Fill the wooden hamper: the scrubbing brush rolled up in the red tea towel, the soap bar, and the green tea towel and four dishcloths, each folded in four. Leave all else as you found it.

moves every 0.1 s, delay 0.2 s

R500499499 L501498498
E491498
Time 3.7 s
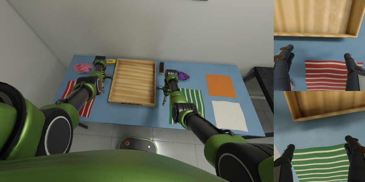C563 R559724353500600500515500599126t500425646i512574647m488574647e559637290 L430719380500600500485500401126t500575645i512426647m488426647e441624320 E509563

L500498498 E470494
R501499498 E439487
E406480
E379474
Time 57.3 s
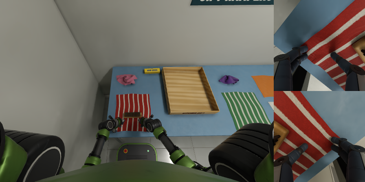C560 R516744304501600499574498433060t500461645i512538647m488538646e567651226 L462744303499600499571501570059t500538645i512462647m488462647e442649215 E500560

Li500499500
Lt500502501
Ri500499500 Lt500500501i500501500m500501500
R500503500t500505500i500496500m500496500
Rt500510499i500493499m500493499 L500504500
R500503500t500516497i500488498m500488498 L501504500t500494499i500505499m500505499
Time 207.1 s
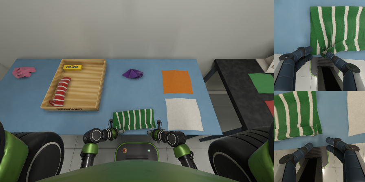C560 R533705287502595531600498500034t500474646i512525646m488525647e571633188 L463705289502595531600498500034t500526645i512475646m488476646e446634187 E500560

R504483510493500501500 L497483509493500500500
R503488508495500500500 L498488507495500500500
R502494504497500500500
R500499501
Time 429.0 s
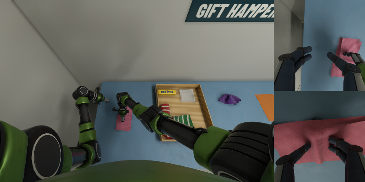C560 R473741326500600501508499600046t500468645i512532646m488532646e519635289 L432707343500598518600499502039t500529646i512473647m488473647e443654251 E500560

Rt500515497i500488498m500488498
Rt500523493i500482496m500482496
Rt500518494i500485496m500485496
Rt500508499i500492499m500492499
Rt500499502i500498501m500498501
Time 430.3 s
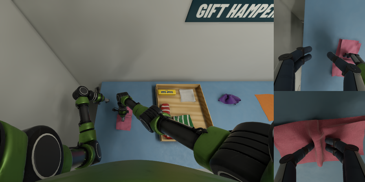C560 R473742326500600502508498600030t500477644i512524646m488524646e519635289 L432707343500598518600499502039t500529646i512473647m488473647e443654251 E500560

Rt500496501m500503501
Rt500506499i500494499m500494499
Rt500516495i500486497m500487497
Rt500524491i500480494m500480494
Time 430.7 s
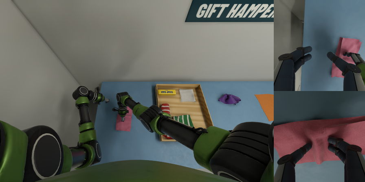C560 R473741326500600501508499600041t500472645i512530647m488530647e519635289 L432707343500598518600499502039t500529646i512473647m488473647e443654251 E500560

Rt500518494i500485496m500485496
Rt500506499i500494499m500493499
Rt500497504i500500502m500500502
Rt500495504i500502502m500502502
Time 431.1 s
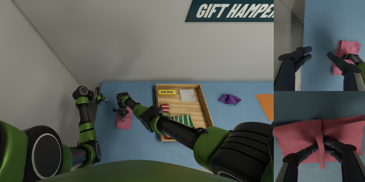C560 R473742325500600501508499600003t500493638i512513642m488513642e519635288 L432707343500598518600499502039t500529646i512473647m488473647e443654251 E500560

Rt500491504i500506503m500506503
Rt500487504i500510503m500510503
Rt500486503i500511502m500511502
Rt500487503i500510502m500510502
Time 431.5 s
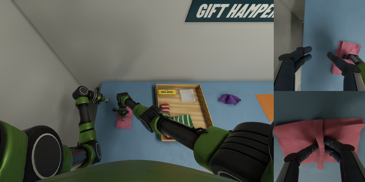C560 R473742326500600502508498600008t500488642i512514644m488513644e519635288 L432707343500598518600499502039t500529646i512473647m488473647e443654251 E500560

Rt500489502i500508501m500508501
Rt500491502i500506501m500506501
Rt500492502m500505501
Rt500501500i500498500m500498500
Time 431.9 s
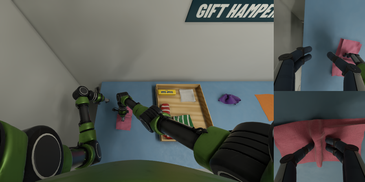C560 R473741326500600501509499600031t500477645i512524646m488524646e519635289 L432707343500598518600499502039t500529646i512473647m488473647e443654251 E500560

Rt500510497i500491498m500491498
Rt500519494i500485496m500484496
Rt500520492i500484495m500484495
R502500498501500500500t500513495i500488497m500488497
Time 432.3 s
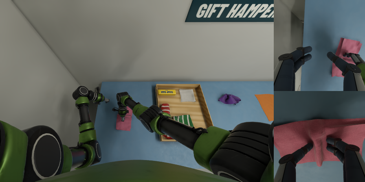C560 R473741326500600501509499600030t500477645i512524646m488524646e519635289 L432707343500598518600499502039t500529646i512473647m488473647e443654251 E500560

R501499499t500503500i500495500m500496500
Rt500499502i500499501m500499501
Rt500494504i500504502m500504502
R501500499501500500500t500488505i500508503m500508503
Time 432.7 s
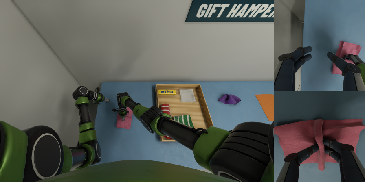C560 R473742325500600502509498600001t500493639i512511643m488511643e520636287 L432707343500598518600499502039t500529646i512473647m488473647e443654251 E500560

Rt500487505i500509503m500509503
Rt500489503i500509502m500509502
Rt500491502i500507501m500507501
Rt500491502i500505501m500506501
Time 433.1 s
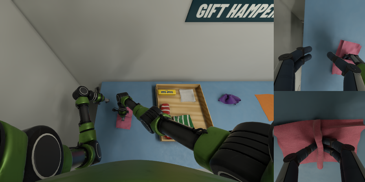C560 R473742326500600503509497600014t500485644i512516646m488516646e520636288 L432707343500598518600499502039t500529646i512473647m488473647e443654251 E500560

Rt500492502i500504501
Rt500492502i500502501
hold
Rt500501500i500497499m500497499
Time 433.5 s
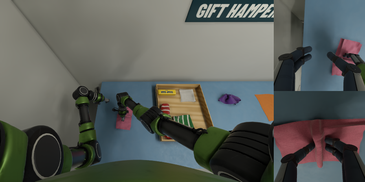C560 R473741326500600503509497600026t500479645i512523647m488523647e520636288 L432707343500598518600499502039t500529646i512473647m488473647e443654251 E500560

Rt500508498i500492498m500492498
R503503497t500512496i500489497m500489497
R503502498501500500500
R502501498t500507498i500493498m500493498
R501500498501500500500t500505499m500495499
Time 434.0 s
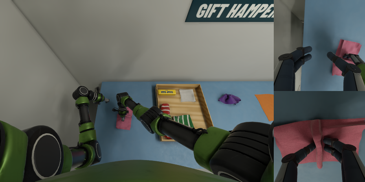C560 R473742326500600503509497600015t500485643i512516645m488517645e520636288 L432707343500598518600499502039t500529646i512473647m488473647e443654251 E500560

R501500498502500500500i500496500
Rt500503500i500497500m500497500
Rt500504500i500497500m500497500
R501500499501500500500t500504499i500497499m500496499
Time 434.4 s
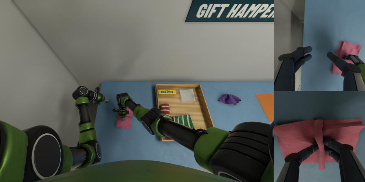C560 R473742325500600504509496600001t500492641i512510644m488510643e521637286 L432707343500598518600499502039t500529646i512473647m488473647e443654251 E500560

R501501499502500500500t500505499i500496499
Ri500495499m500495499
R501501498502500500500
R501502498502500500500t500505498
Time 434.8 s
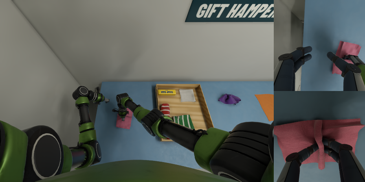C560 R473742326500600506508494599000t500492642i512510644m488510644e522638285 L432707343500598518600499502039t500529646i512473647m488473647e443654251 E500560

R502502499503500500500t500506498i500494498m500494498
R502502499
hold
hold
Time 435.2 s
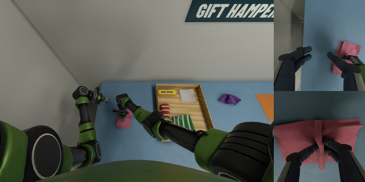C560 R473742326500600509508491599000t500492642i512509645m488510645e523639283 L432707343500598518600499502039t500529646i512473647m488473647e443654251 E500560

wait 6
R501499499
R502495499
R501491499
R501488499
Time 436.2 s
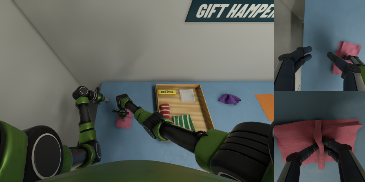C560 R473742326500600509508491599000t500492642i512509645m488510645e523640282 L432707343500598518600499502039t500529646i512473647m488473647e443654251 E500560

R501487498
R501486498
R501486499501500500500
R501485500
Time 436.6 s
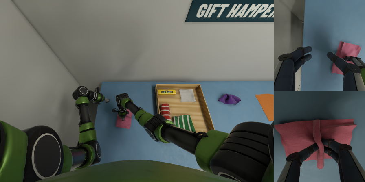C560 R473738325500600510508490599000t500492643i512509645m488510645e526642279 L432707343500598518600499502039t500529646i512473647m488473647e443654251 E500560

R500484500502500499500
R501484499
R501483498502500500500
R501482498
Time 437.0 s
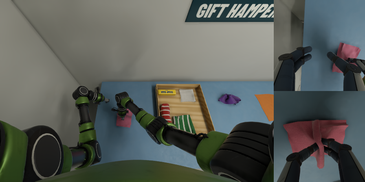C560 R473733326501599511508489599000t500492643i512509645m488510645e528644277 L432707343500598518600499502039t500529646i512473647m488473647e443654251 E500560

R501481498502500500500
R501481499
R501481499502503500500
R501481499502505500500
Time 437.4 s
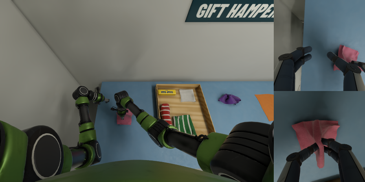C560 R473727325501599513508487599000t500492643i512509645m488510645e530646273 L432707343500598518600499502039t500529646i512473647m488473647e443654251 E500560

R501480499503507501500
R501480499503508501500
R501480498503508501500
R500479499502508501500
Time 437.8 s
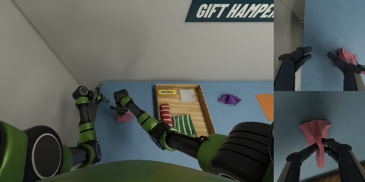C560 R473720325501599516513484598000t500492643i512509645m488510645e532647271 L432707343500598518600499502039t500529646i512473647m488473647e443654251 E500560

R501478498502508501500
R501479498502507501500
R501486499502505500500
R501493499
